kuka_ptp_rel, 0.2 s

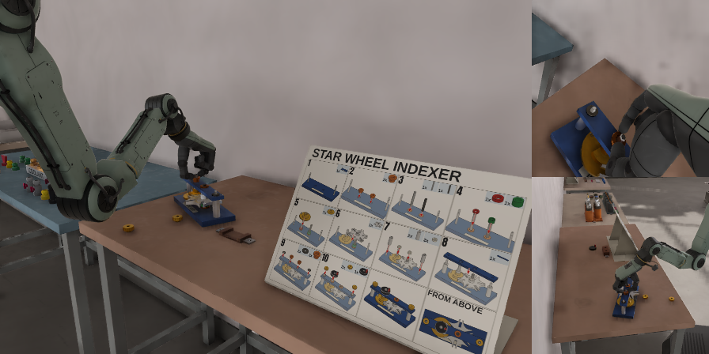R joints -41 17 106 -13 -88 18, 535 365 90, 0 0 -100, 94 33 1, 9, tips 23 35 129, 24 73 131, 8 55 76, -13 51 67. Torso joints 677. Base. Camera 107 -821 442, 47 84 -27, 87 -49 -1

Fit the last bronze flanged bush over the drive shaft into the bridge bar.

PTP_REL {A1 -0.29, A2 0.23, A3 -0.44, A4 -0.04, A5 0.14, A6 0.07}
GRIP(0.0)
